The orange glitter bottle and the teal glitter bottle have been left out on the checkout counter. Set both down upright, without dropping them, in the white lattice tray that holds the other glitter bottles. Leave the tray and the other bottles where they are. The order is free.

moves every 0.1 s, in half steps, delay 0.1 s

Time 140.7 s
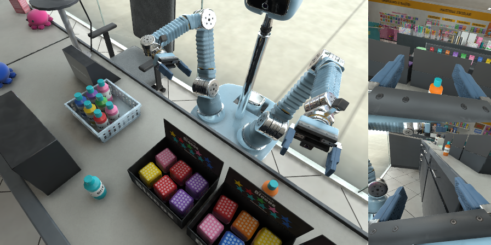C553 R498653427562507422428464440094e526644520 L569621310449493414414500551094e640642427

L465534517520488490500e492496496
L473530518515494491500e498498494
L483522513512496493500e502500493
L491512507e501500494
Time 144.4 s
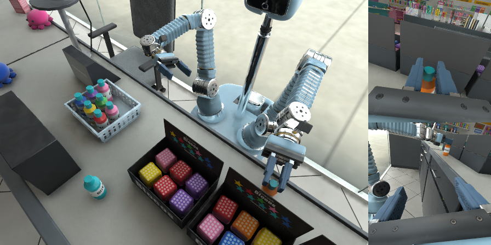C553 R498653427562507422428464440094e526644520 L554632301454507411411500546027e629637418

L456458554500508500500
L433468570500512500500
L418478576500514500500
L408484581498516501500
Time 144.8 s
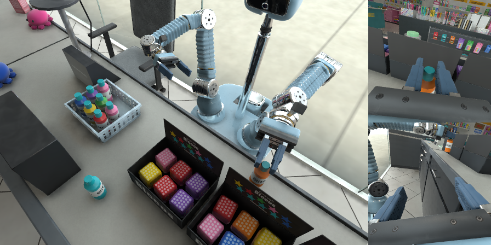C553 R498653427562507422428464440094e526644520 L544625312449507414414500551027e631638417

L408484581498516501500
L410486580500516500500
L408486581500516500500
L408486581500516500500
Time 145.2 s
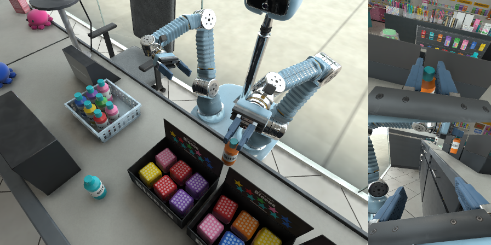C553 R498653427562507422428464440094e526644520 L526623328441507420420500559027e628637413

L408486581500516500500
L408488584500516500500
L410488583498516501500
L414482579498516501500
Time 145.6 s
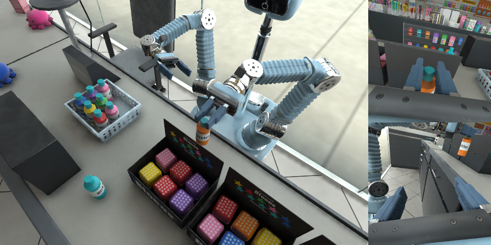C553 R498653427562507422428464440094e526644520 L507621344433508426426500567027e622637398

L416480575500516503500e414530359
L412482579500516503500e393528401
L408486584498516501500e387522449
L409488585498516501500e386520474
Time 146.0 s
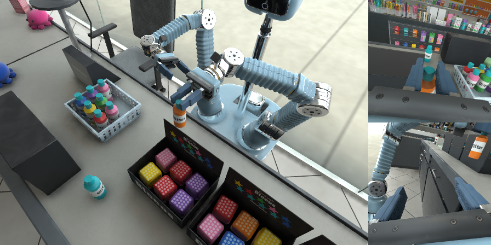C553 R498653426562507422428464440094e526644520 L490618359426507433433500574027e602642376

L410486583498516501500
L410486583498516501500
L409486578498516501500
L408490571500516503500
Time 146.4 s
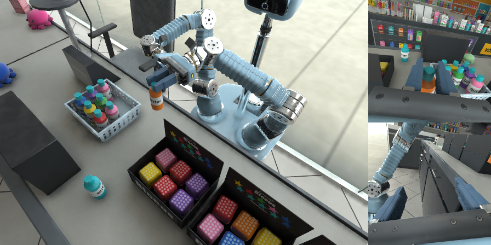C553 R498653427562507422428464440094e526644520 L471616376419507441441500581027e581646378

L407492562500516503500
L406496552498514501500
L410496544498512501500
L426498535500510503500
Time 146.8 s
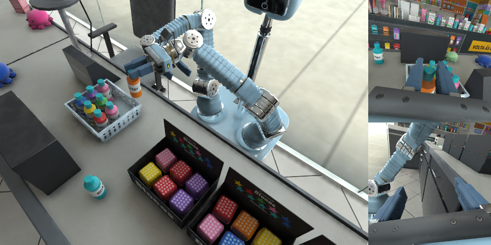C553 R498653427562507422428464440094e526644520 L452616387414508449449500586027e562651386

L447496523500508503500
L475496510
L492494503
hold
